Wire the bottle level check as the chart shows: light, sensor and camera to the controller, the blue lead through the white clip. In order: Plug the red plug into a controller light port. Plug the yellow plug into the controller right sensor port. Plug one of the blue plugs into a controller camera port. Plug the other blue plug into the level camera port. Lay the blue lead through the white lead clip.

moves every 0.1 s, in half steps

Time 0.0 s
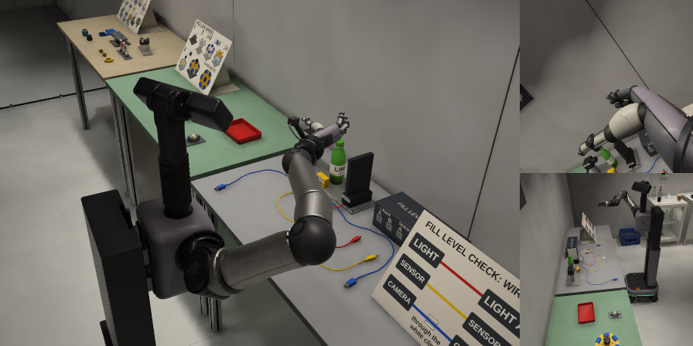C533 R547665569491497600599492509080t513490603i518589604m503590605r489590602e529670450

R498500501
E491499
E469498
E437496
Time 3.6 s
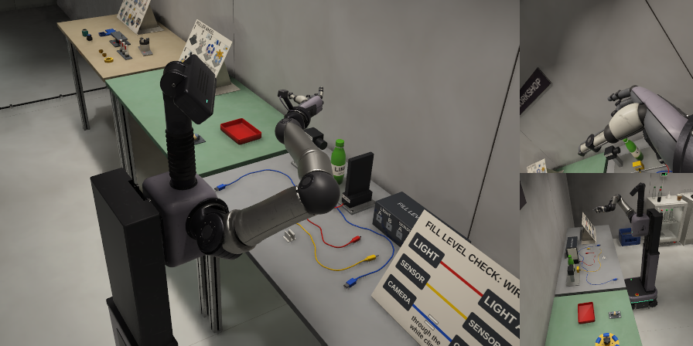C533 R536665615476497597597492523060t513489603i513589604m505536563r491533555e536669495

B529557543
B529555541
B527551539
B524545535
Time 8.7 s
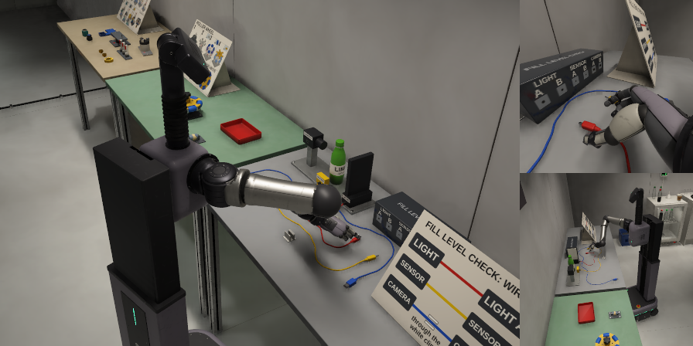C533 R580784600562567542556500417038t513503605i513571605m505536563r491533555e547713543

R507516506t500512500i500489500
R507518506t500511500i500495500
R507518506t500502500i500499500
R507518506t500507499i501489498m500500499r500500499
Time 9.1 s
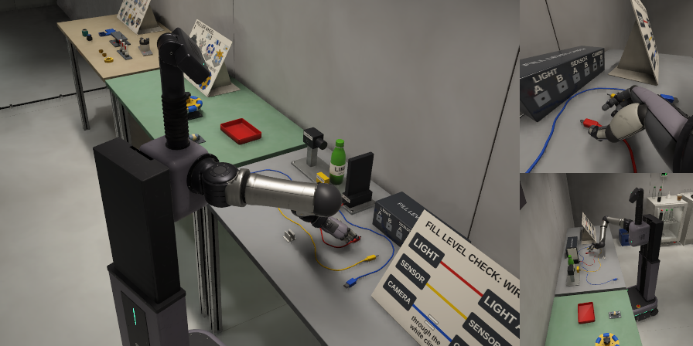C533 R581787601562567542556500417021t513515605i513562605m505536563r491533555e548714546

R509518506t500501500i500498500m500501500r500501500
R507520506t500502500i500499500
R506520508t501515497i501488497m500500499r500500499
R506518508t500502500i500502500m500499500r500499500
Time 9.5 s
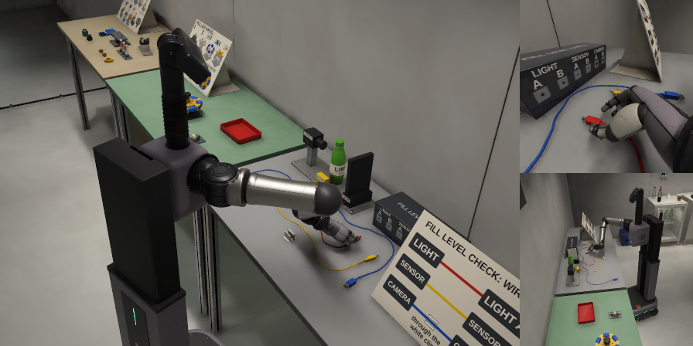C533 R583791602562567542556500417013t513520604i513555604m505537562r491534555e548715548

R507518506
R507518506m500500501r500500501
R507518506
R505516505
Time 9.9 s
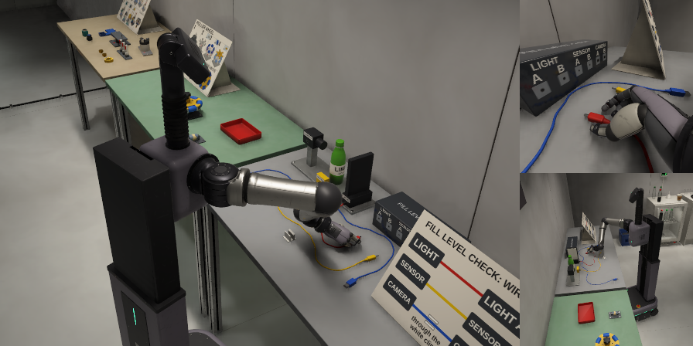C533 R584794603562567542556500417016t513519604i513560605m505536562r491534556e549716551

R503512505
R501510504
hold
R501506502500500502500
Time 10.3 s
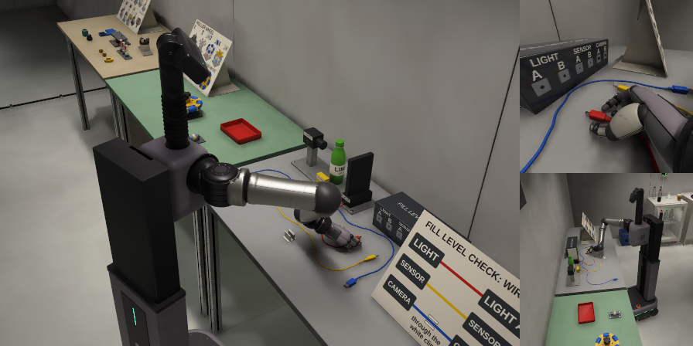C533 R585795603562566542556500417016t514520604i513560605m505536563r491534556e549717552

Rt498499500i499500500
hold
Rt497499500
Rt498500500
Rt499505499i500496499m500500499r500500499
Rt500511498i501490498m500500497r500500497
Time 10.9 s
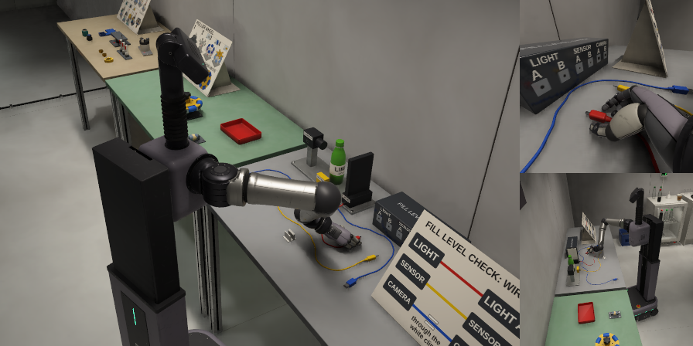C533 R585795604562567542556500417015t514520604i513560605m505536562r491534555e549717552

Rt500518495i501483496
R500502502t500518494i502483495m500500497r500500498
R500486502t500514495i502486495m500500497r500500498
R502470507500502500500r500500498
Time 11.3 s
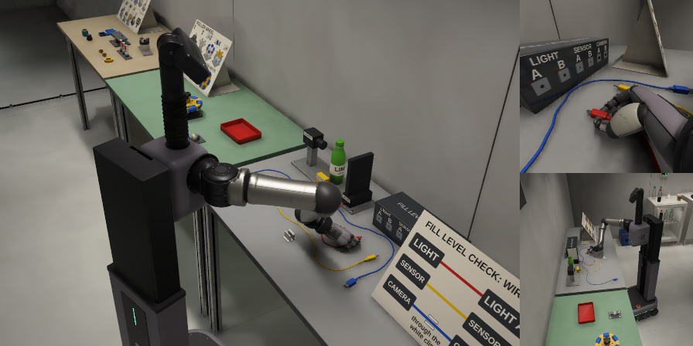C533 R585796604561567542556500417001t514530602i514551603m505536558r491534552e549717552

R518454521500512500500t500511497i501489497m500500497r500500498
R530450538500520500500t500505499i500495499r500500498
R541458551500526500500t500503499i500497499m500500497r500501498
R547472554500528500500r500501498
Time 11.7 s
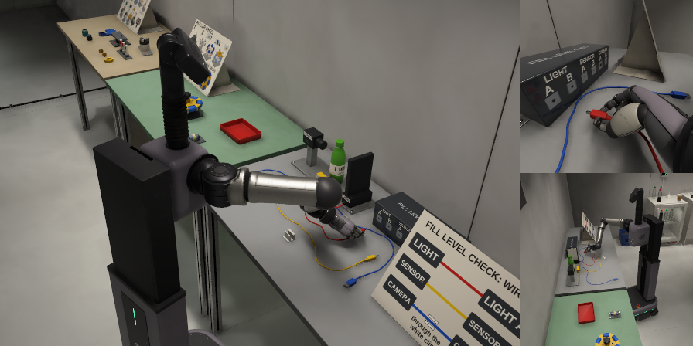C533 R588789607564567538551500414002t513529603i514552604m505536556r491534550e549714556

R542484547500522500500t500506499i500494499m500501498r500501498
R534490537500514500500r500501498
R527494525m500501499
R521496517i501493498r500501499
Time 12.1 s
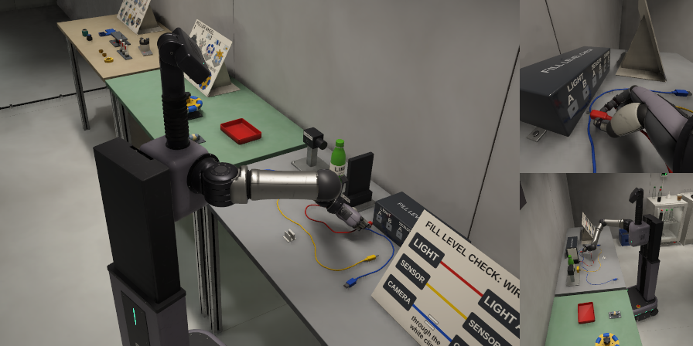C533 R596787614568567530540500408003t513529603i513552605m505537553r491535547e550715565

R516498512t501507498i501492498
R510498509
R507498506
R505498503
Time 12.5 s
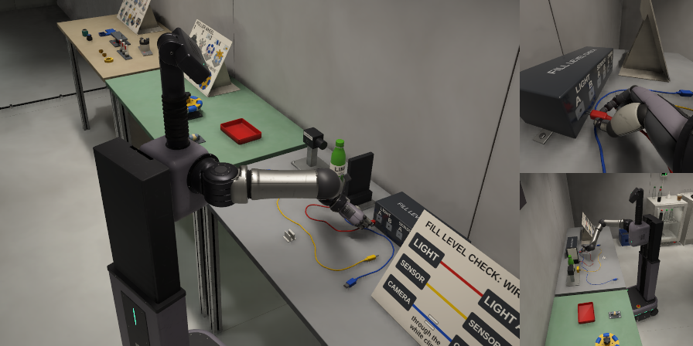C533 R598787616568567530540500408002t513529603i513552605m505538553r491536547e549715566

hold
hold
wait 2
R498496501500500498500
R499494504500498498500
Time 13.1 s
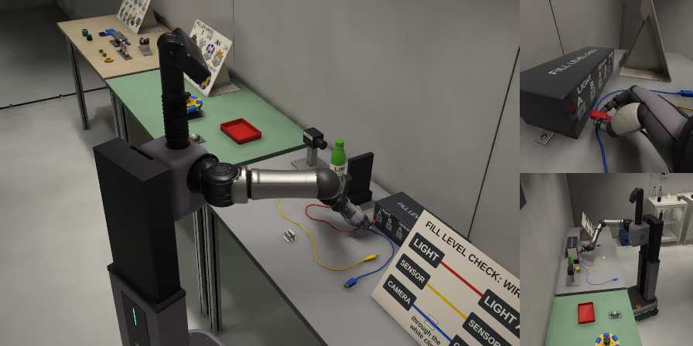C533 R599787616568567530540500408002t513529603i513552605m505538553r491536547e549715567

R501492504500496498500
R503492505500496498500
R505494505
R507494506
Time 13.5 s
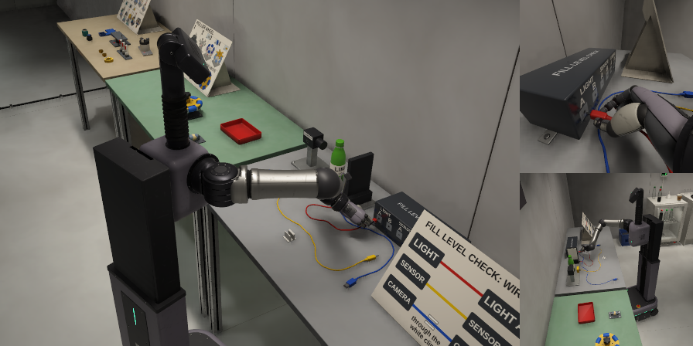C533 R600786617568567531541500409002t513529603i513552605m505538553r491536547e549715566

R507496506
R507498506
R505498505
hold
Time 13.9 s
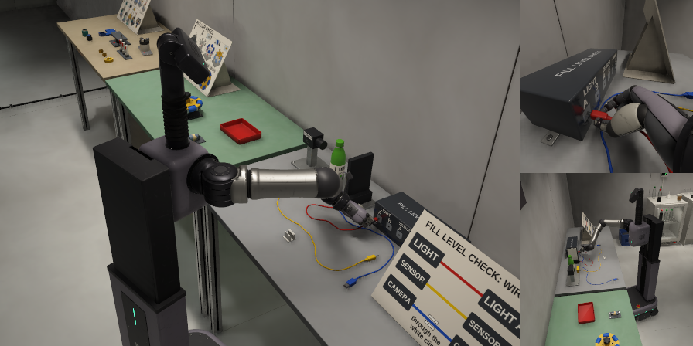C533 R601786618568566531541500409002t512529603i513552605m505538553r491536547e549715567

Rt502509498i502490497
Rt502511497i502488496
Rt502513496i502486495
Rt503515494i503484493
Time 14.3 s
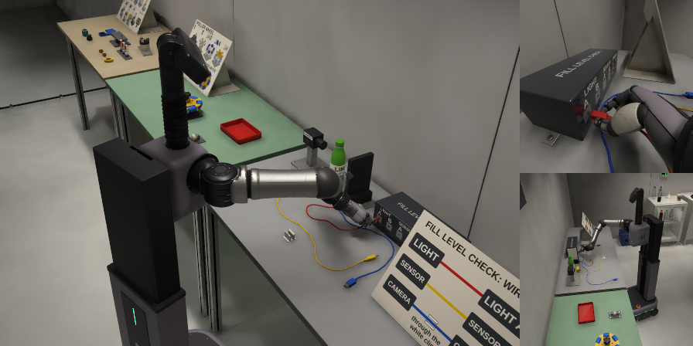C533 R601786618568566531541500409002t512530604i513552605m505538553r491536547e549715567

Rt503517493i503482492
Rt504523489i504476488
Rt505525488i505475488
R501498502
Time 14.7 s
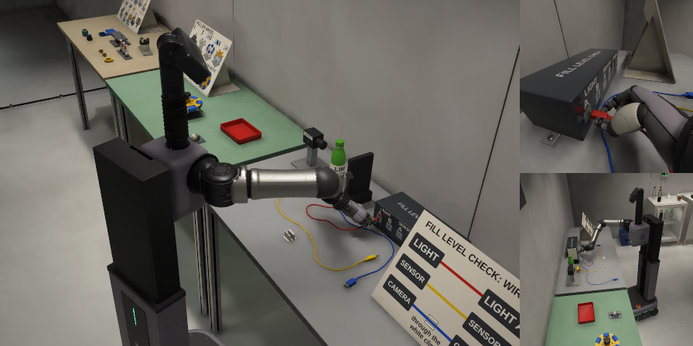C533 R601786618568566531541500409001t512531603i513551604m505538553r491536547e549715567

R505498505500502502500i505474487
R506498510
R508498510500504502500
R510498511
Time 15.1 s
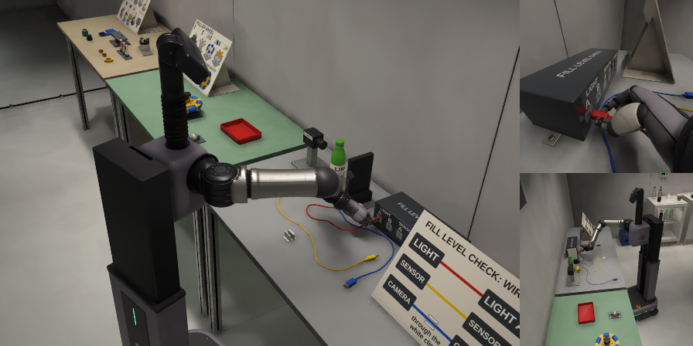C533 R601786618568567530540500409001t511531603i513551604m505538553r491536547e549715568

R511498513500504500500
R513500513500504500500
R515500516500506500500
R515500516
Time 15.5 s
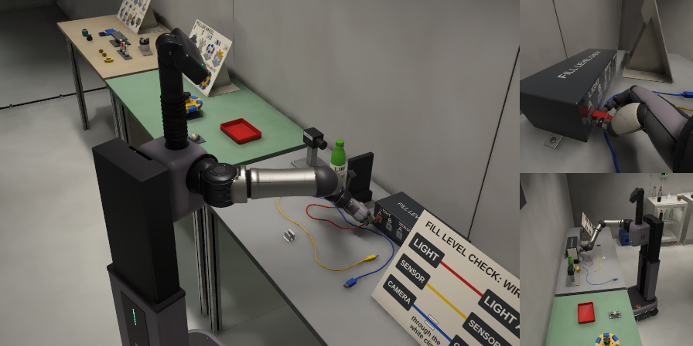C533 R602785619568567528538500408000t510532603i513551605m505538553r491536547e549715570

R513500515500504500500
hold
R511500513
R510500511t508523489i505474487
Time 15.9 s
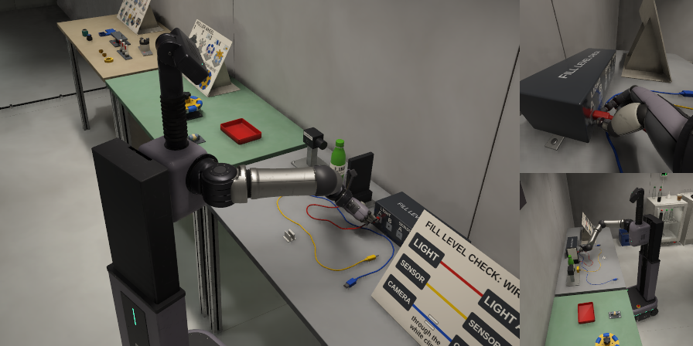C533 R603785619569568526536500407000t509532603i513552605m505538553r491536547e549716572

R504500507502496499500e501506494
R501500502502494499500
R498500500500492498500
R497500497500492498500
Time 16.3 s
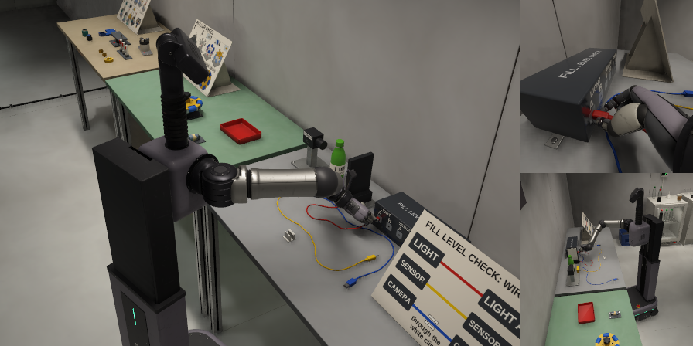C533 R603786619568567528538500407000t510532603i513552605m505538553r491536547e549716570

hold
R498498500500496500500
hold
Rt507523489i505473487
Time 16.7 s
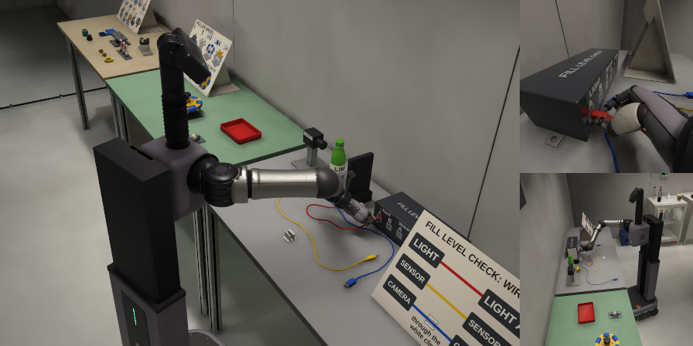C533 R602786619568567530540500408000t512532603i514552605m505538553r491536547e549716569

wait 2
Rt504514495i503485494
R500498502t500502500i500499500
Rt500499500i500502500
R501496502t500498500i500503500
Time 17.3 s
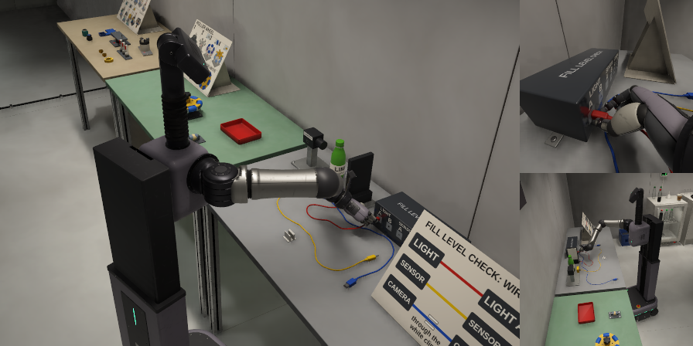C533 R603785619568567530540500409003t511530604i513553605m505538553r491536547e549716568

R500496502t500497500i500503500
R496494499t501491500i500506500m500500502r500499502
R493490496i500505500m500499505r500499504
R489486493t501493500i500502500m500498506r500499504
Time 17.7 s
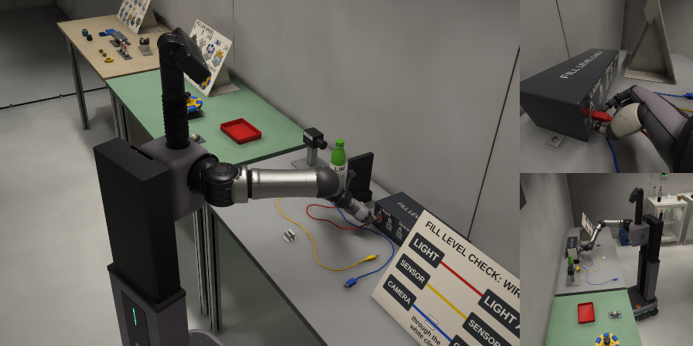C533 R603785619567567530540500409013t512523604i513559605m505537555r491535549e549715568

R480478487m500499506r500499505
R471470476t500498501m500500504r500499504
R461468456500502498500t500499501i499500500m500501503r500499504
R457474432501502496500
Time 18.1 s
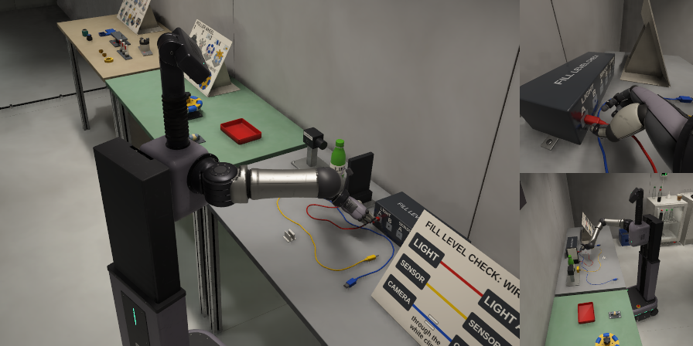C533 R599781615568567530540500408016t512519604i513559605m505536561r491534554e550712563

R457488412501504494500
R459500398503504495500
R461510388503504495500
R464516386503504495500
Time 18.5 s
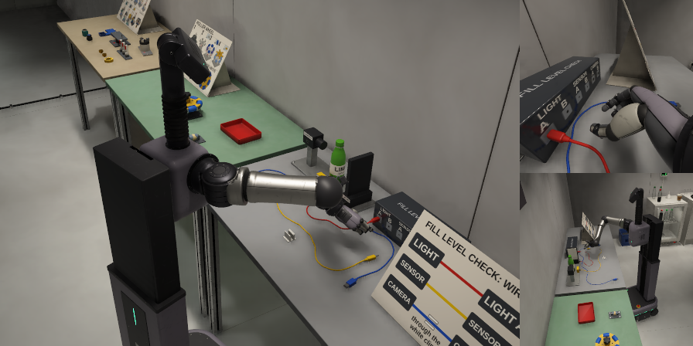C533 R593780600570565530539500408016t512519605i512559605m505537562r491534555e549711549

R465518391501504494500e472516403
R467520399501504496500e469520408
R471524415500504500500
R477530433497504503500
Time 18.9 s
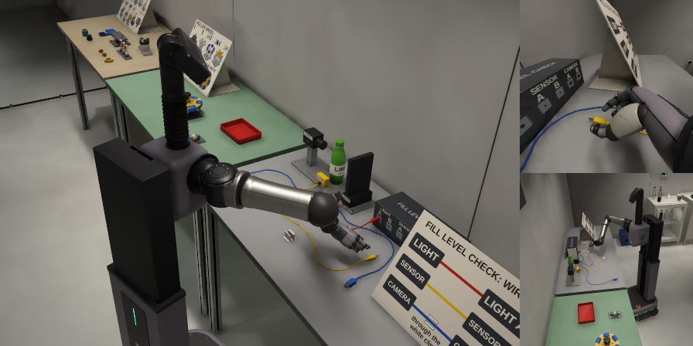C533 R588783583572563529537500407016t512519605i512559605m505537562r491534555e544714534

R486530457496502507500
R493528478496502507500
R496518491
R499510498499500504500
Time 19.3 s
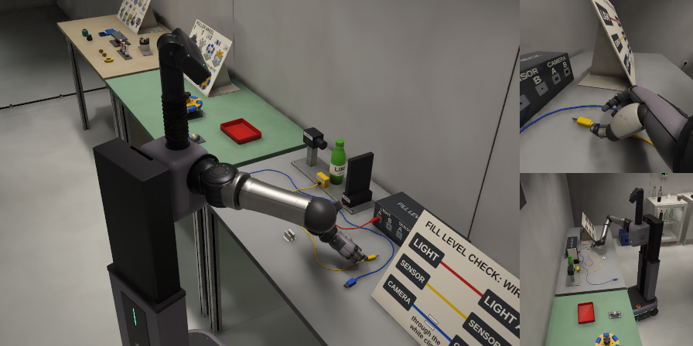C533 R586788577570566527536500407016t512519605i512559605m505537562r491534555e543715531

hold
hold
hold
R505502505
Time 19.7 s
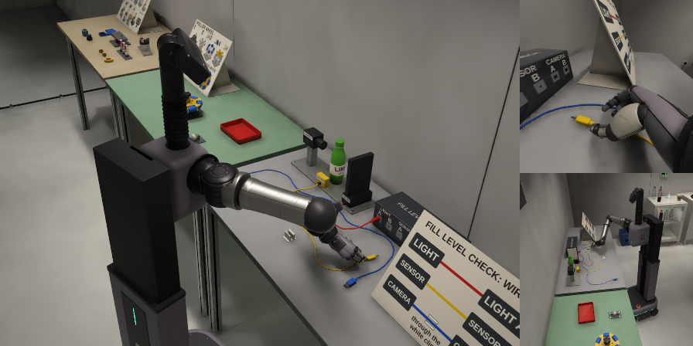C533 R586789577569567527536500407016t512519605i512559605m505537562r491534555e543715531

R514506510
R523514514
R529520517498498500500
R527522517
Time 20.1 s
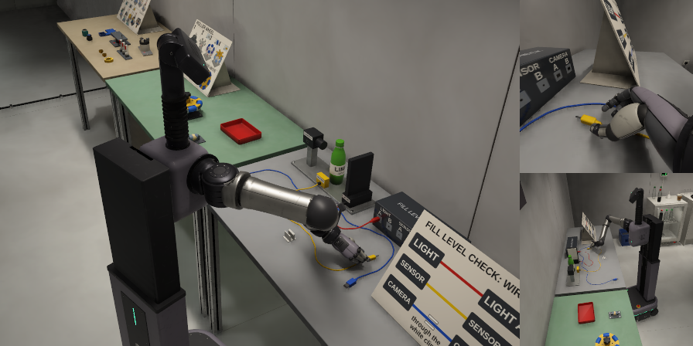C533 R589791579569567527536500407016t512519605i512559605m505537562r491534555e544715534

R521524513
R516520510
R509518506
hold
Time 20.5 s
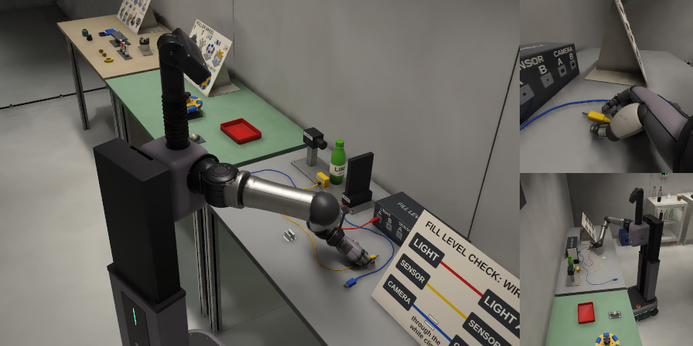C533 R593795581569567527537500407016t512519605i512559605m505537562r491534555e546716539

R501504502
hold
hold
hold
Rt499506500i500496500
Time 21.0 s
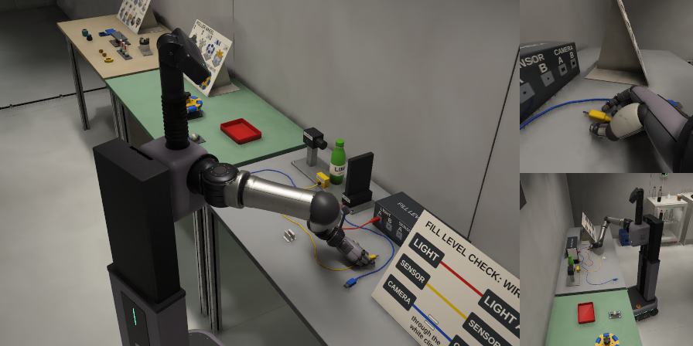C533 R593795581569567527537500407016t513519605i512559605m505537562r491534555e546716539

hold
Ri500495500
Rt499505499i500495500
Rt499505500i500495500
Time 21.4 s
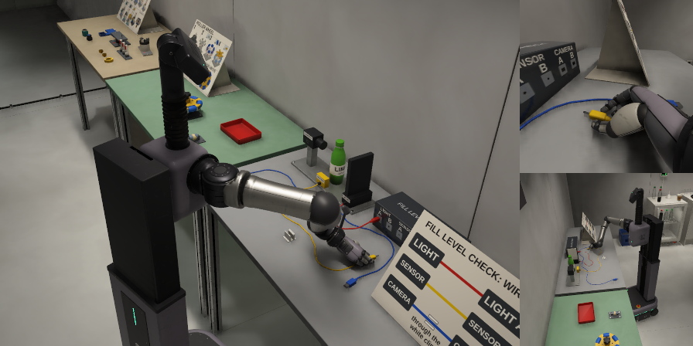C533 R593795581569567527537500407007t513525605i513554605m505537562r491534555e546716539

Rt499505500i500495500
Rt499504500i500495500
Rt499502500i500497500
Rt500509497i502491497r500500499
Rt501516494i503484494m500500497r500500497
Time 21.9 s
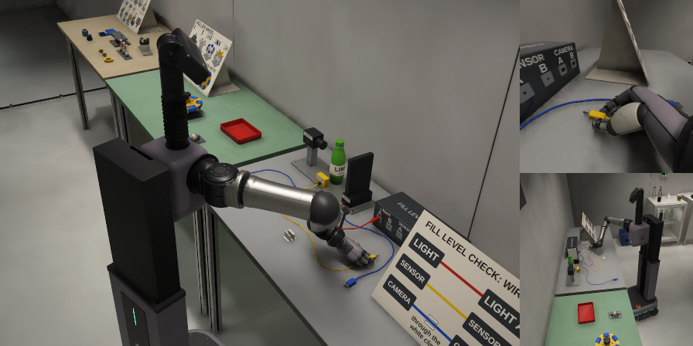C533 R593795581569567527537500407003t514528605i513551606m505537562r491534555e546716539

Rt502522491i504480491
Rt501518493i503483493
R500492500t501515494i503486494m500500497r500500498
R500478500t500513495i502488495r500500498
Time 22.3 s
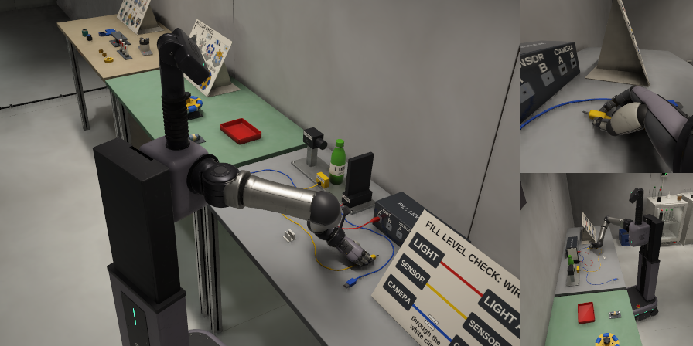C533 R593795581569567527537500407002t514529604i515550605m505537559r491534552e546716539

R510464500t500509497i500491497m500500497r500500498
R529454501i500491497r500500498
R553456500500498500500m500500498r500501498
R574464499m500500498r500501498
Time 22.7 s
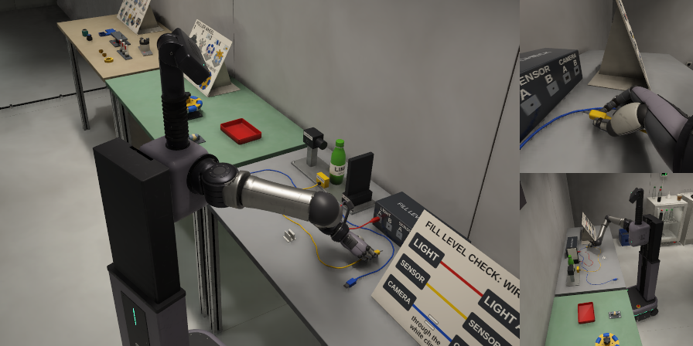C533 R597789581569567527537500407002t513529604i513551605m505537556r491534550e545714536

R584476500500496500500
R581484499m500500498r500501498
R567488502t501510497i502490497m500501498
R552492504t501512496i502488496r500501499
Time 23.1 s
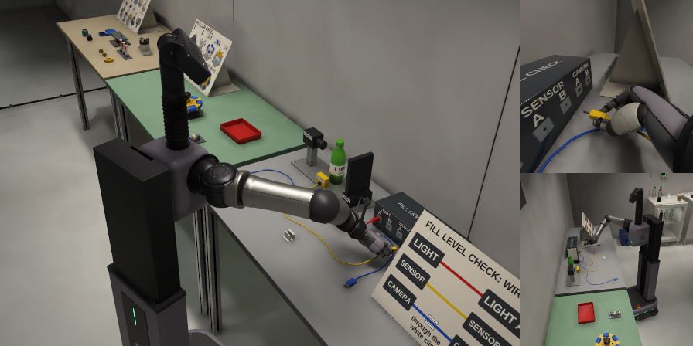C533 R610786581568567528538500408002t513529604i513551605m505537553r491535547e546713538

R537494509t501510497i501490497
R526496510t501509497i501491497
R518498511
R514498510
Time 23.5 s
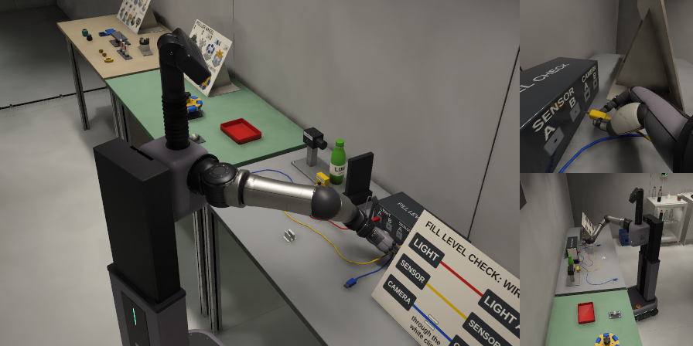C533 R615786582568567528538500408003t513529604i513551605m505538553r491536547e547713541

R511498507
hold
R503498503
hold
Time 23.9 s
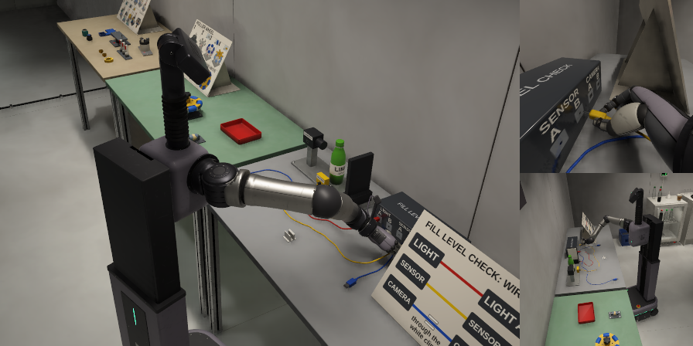C533 R617786583569567528538500408003t513529604i513551605m505538553r491536547e547713542

hold
hold
hold
R498498501500496500500
R499496504500488502500
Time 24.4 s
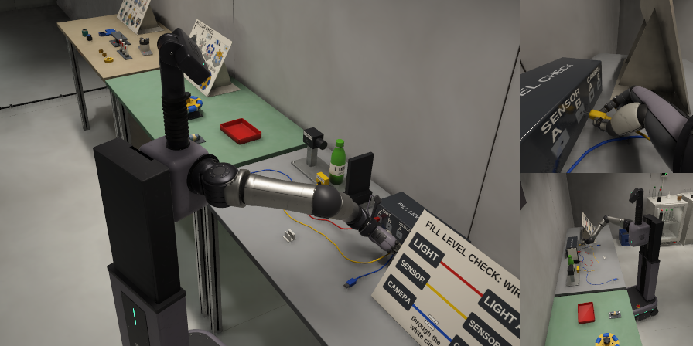C533 R617786583568567529539500408003t513529604i513551605m505538553r491536547e547713542

R501496504500486502500
R503496505500488502500
R505496505
R507498506
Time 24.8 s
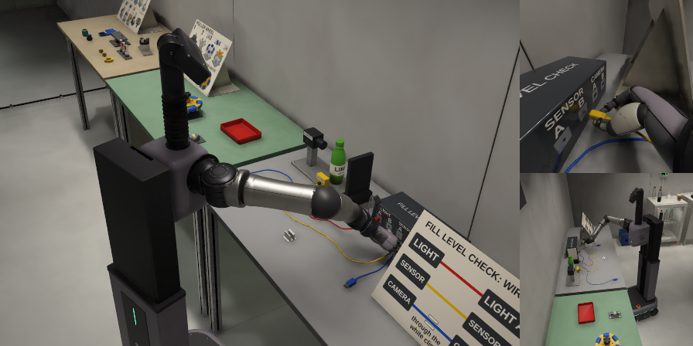C533 R618786584566568533545500411003t513529604i513551605m505538553r491536547e547712541

R507498506
hold
hold
Rt502511497i502489496
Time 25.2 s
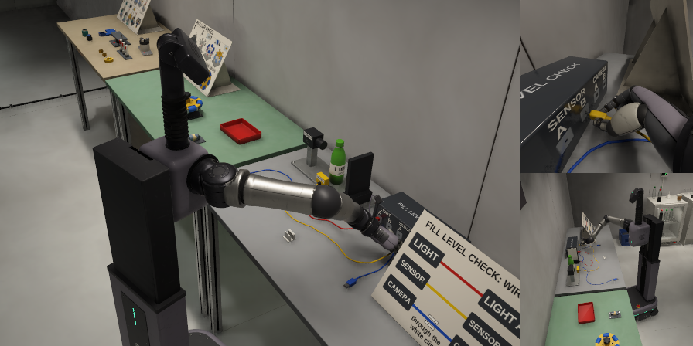C533 R619786584565568533545500411003t513529604i513551605m505538553r491536547e547712541

Rt502513496i502487495
Rt503515495i503485494
Rt503517493i503483493
Rt504526488i505476488
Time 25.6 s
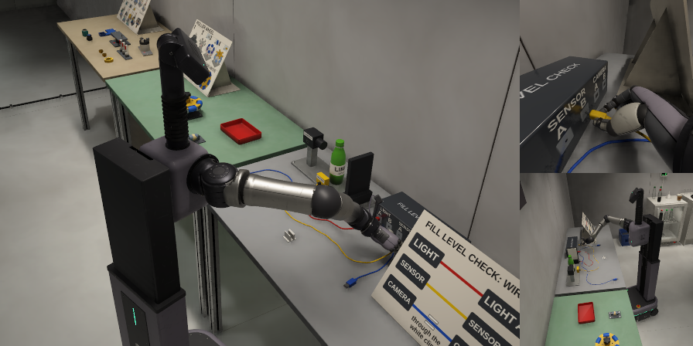C533 R619786584565568533545500411002t513529604i513550605m505538553r491536547e547712541

Rt504527487i505474487
R501498504498502500500
R502496507498504501500i505474486
R506496510498506501500
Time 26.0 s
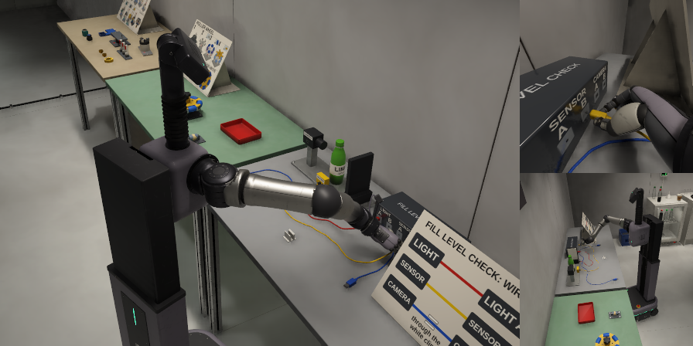C533 R619786584565569532544500410001t513530604i513550605m505538553r491536547e547712542

R509498513500506502500
R511498513500506500500
R511498513500506500500
R511498515500506500500
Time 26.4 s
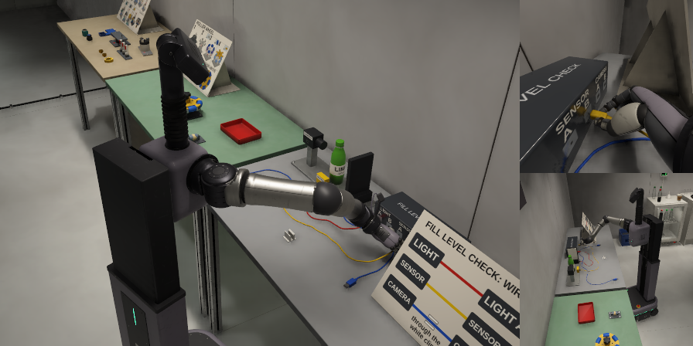C533 R620785585566569529541500409001t512530604i514550605m505538553r491536547e548712545

R512498517
R514500518500504500500
R516498518t507525488i505473486
R513500515500502498500
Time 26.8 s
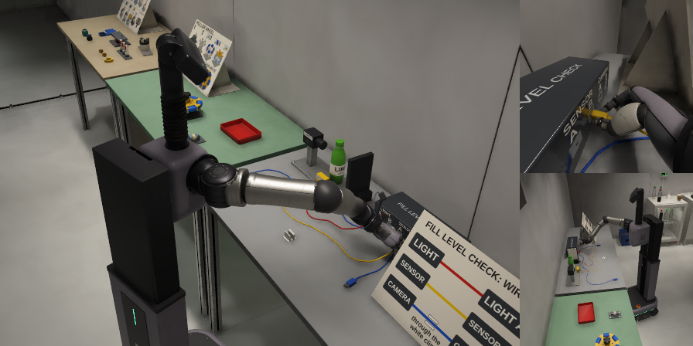C533 R621786586567569527538499408001t512531603i513551605m505538553r491536547e548713548

hold
R507498512
R504498507500496500500
R501498504500494500500
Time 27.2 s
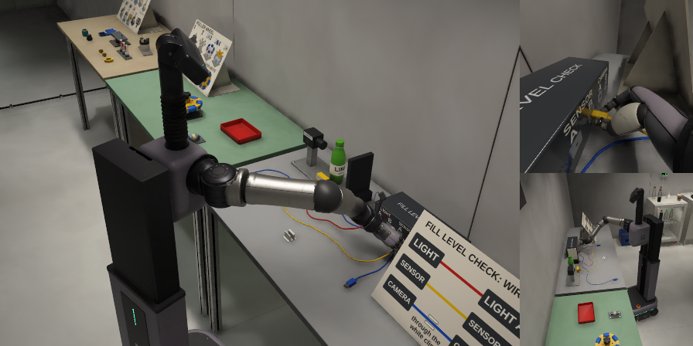C533 R621786586567569527538499408001t512531603i513551605m505538553r491536547e548713548

R498498501500492500500
R496498499500492500500
R496498499
hold
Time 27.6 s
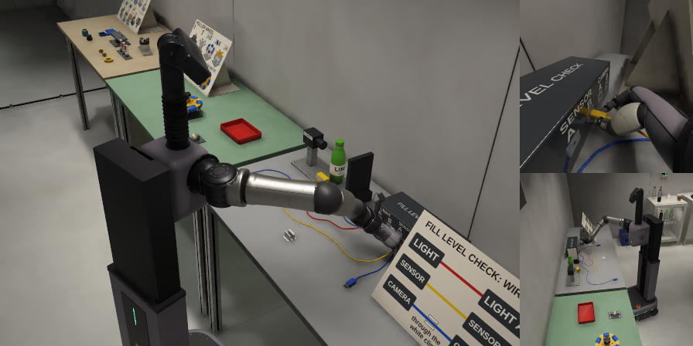C533 R621786586566569530542499409001t513530604i513551605m505538553r491536547e548712546

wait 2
Rt504521491i504478490
R500498502t501508497i501491497
R500496502t500499500i500501500
Rt500498500i500502500
